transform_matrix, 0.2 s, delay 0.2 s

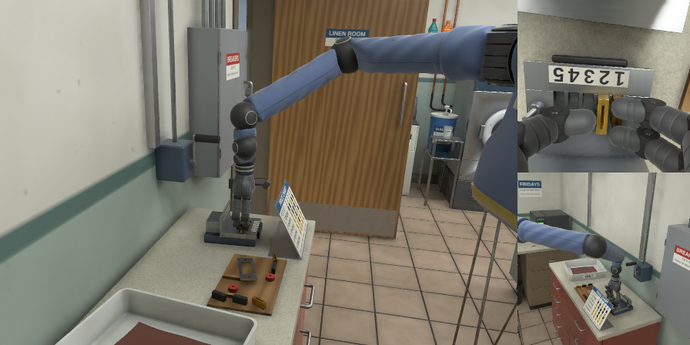R 694 -542 61, 0 1 -100, 13 99 1, 13, tips 0 -19 159, 15 17 160, -15 16 160. Camera 676 745 650, -2 -95 -30, -100 1 3
matrix: -0.991 0.135 -0.002 0.694 0.135 0.991 0.009 -0.542 0.003 0.008 -1.000 0.061; gripper: 0.013; thumb: 0.000 -0.019 0.159; index: 0.015 0.017 0.160; middle: -0.015 0.016 0.160

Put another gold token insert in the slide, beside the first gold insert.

matrix: -0.991 0.136 -0.002 0.694 0.136 0.991 0.008 -0.541 0.003 0.008 -1.000 0.065; index: 0.015 0.016 0.160
